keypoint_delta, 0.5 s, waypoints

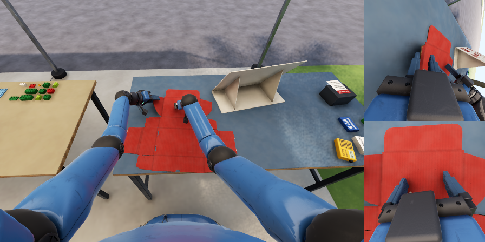R 16 734 648, -8 80 60, 99 0 14, 93. L -157 708 677, 57 61 55, 75 -66 -4, 25. Base. Head 0 54. Camera 1535, 0 81 59, 100 0 0

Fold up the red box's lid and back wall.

R500483496496501497505500498 L498501503484516499521484497 B500500499 E501500
